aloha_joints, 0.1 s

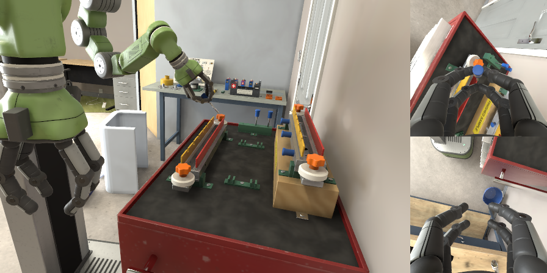R joints 49 -14 91 37 117 151 60, 359 -519 1099, -1 0 -100, 99 14 -1, 35, tips 19 -26 147, 18 26 147, -18 25 147, -18 -25 147. L joints -32 -37 76 79 106 118 8, 490 111 1106, 55 33 -77, 70 33 64, 9, tips 18 11 145, 18 -14 145, -18 -5 145, -18 5 145. Torso joints 843. Base. Camera 583 -791 1315, -9 92 -37, 99 12 5
[-0.551, -0.649, 1.330, 1.383, 1.844, 2.060, 0.138, 0.07, 0.018, 0.011, 0.145, 0.018, -0.014, 0.145, -0.018, -0.005, 0.145, -0.018, 0.005, 0.145, 0.857, -0.247, 1.587, 0.644, 2.048, 2.633, 1.052, 0.28, 0.019, -0.026, 0.147, 0.018, 0.026, 0.147, -0.018, 0.025, 0.147, -0.018, -0.025, 0.147, 0.843, 0.000, 0.000, 0.000]

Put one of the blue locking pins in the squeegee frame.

[-0.621, -0.731, 1.250, 1.542, 1.841, 2.026, 0.376, 0.00, 0.018, -0.015, 0.129, 0.018, 0.024, 0.121, -0.018, 0.030, 0.118, -0.018, -0.031, 0.118, 0.856, -0.247, 1.586, 0.645, 2.049, 2.632, 1.052, 0.28, 0.019, -0.026, 0.147, 0.018, 0.026, 0.147, -0.018, 0.025, 0.147, -0.018, -0.026, 0.147, 0.843, 0.000, 0.000, 0.000]
